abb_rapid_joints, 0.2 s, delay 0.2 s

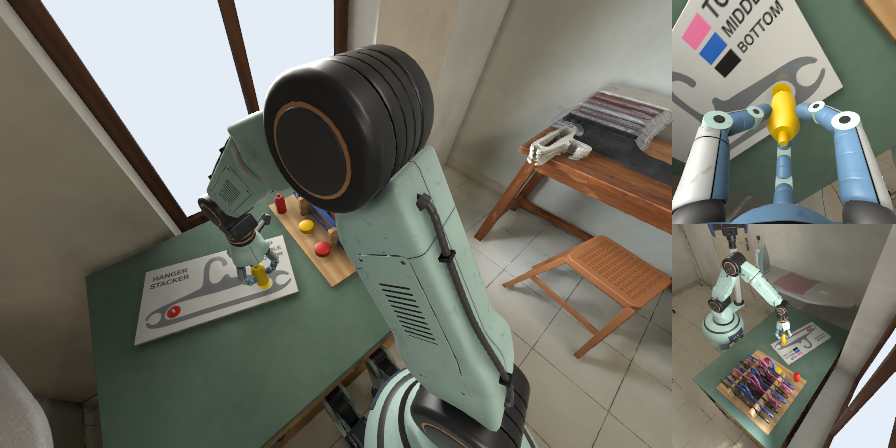R joints -16 20 107 -4 43 -165, 431 126 94, 1 0 -100, -100 -6 -1, 30, tips 0 -24 146, 20 11 146, -20 12 146. Torso joints 182. Base. Camera 40 163 668, 52 -40 -75, -61 -80 0
MoveAbsJ [-15.7,19.7,106.9,-4.3,42.7,-164.8], vmax, fine, tool0;
g_MoveTo 30.5;
Set_thumb [0.0,-23.7,145.7];
Set_index [20.1,11.3,145.7];
Set_middle [-19.9,11.6,145.8];
Set_torso [181.8];
Set_base [0.0,0.0,0.0];

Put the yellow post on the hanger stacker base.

MoveAbsJ [-15.9,20.4,106.8,-4.4,42.2,-165.8], vmax, fine, tool0;
g_MoveTo 15.6;
Set_thumb [0.0,-13.2,141.3];
Set_index [6.5,4.2,139.3];
Set_middle [-7.9,3.6,139.8];
